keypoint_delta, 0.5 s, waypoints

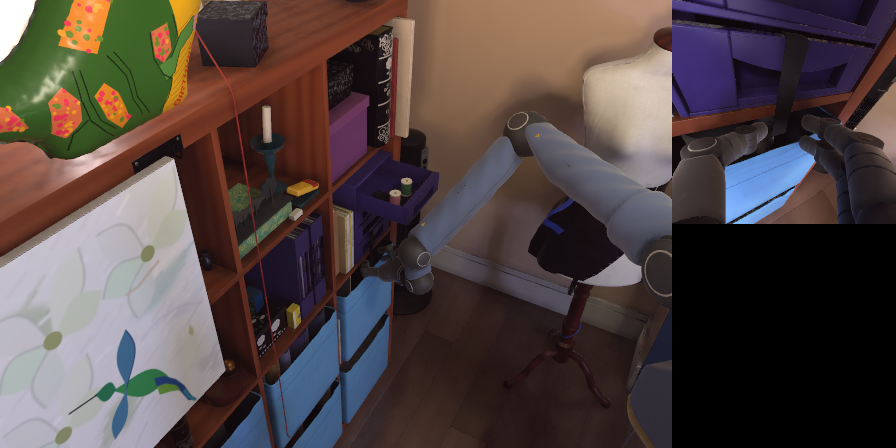R 89 1173 1321, -41 41 81, 86 -11 49, 42, tips 0 -33 177, 15 32 178, -15 32 178. Camera 1889, -2 61 79, 100 3 0

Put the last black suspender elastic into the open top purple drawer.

R504499506516499507483504489t500510500i500490500m500490500
